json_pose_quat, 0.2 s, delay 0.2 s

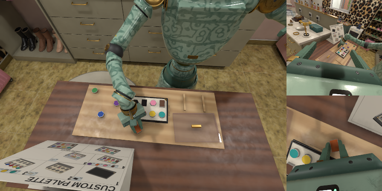R 584 -281 830, 33 24 -91, 59 -81 0, 26. L 402 207 1197, 54 -81 -22, -83 -55 -2, 110. Base. Camera 782 -223 1484, -50 -6 -86, -9 100 -2
{"right": {"position": [0.584, -0.281, 0.830], "rotation": [0.064, -0.930, -0.301, -0.200], "gripper": 0.026}, "left": {"position": [0.402, 0.207, 1.197], "rotation": [0.289, 0.684, -0.374, 0.555], "gripper": 0.110}, "base": [0.000, 0.000, 0.000]}

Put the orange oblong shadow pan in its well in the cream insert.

{"right": {"position": [0.571, -0.279, 0.860], "rotation": [0.052, -0.947, -0.242, -0.204], "gripper": 0.001}, "left": {"position": [0.401, 0.207, 1.197]}}
